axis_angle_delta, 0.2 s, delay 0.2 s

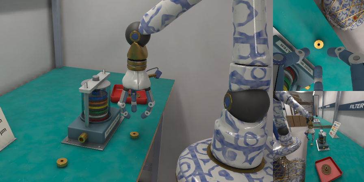R 346 -146 92, -1 0 -100, -9 100 1, 40, tips 0 -28 146, 24 14 147, -24 14 147. Base. Camera 393 640 475, -6 -93 -36, -100 4 5

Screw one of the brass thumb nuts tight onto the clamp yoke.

position: 0.1 0.1 -3.7; rotation: -0.09 -0.99 -0.12 0.5; gripper: 4.0; index: 0.1 0.0 0.0; middle: 0.1 -0.1 0.0
base: 0.0 0.0 0.0
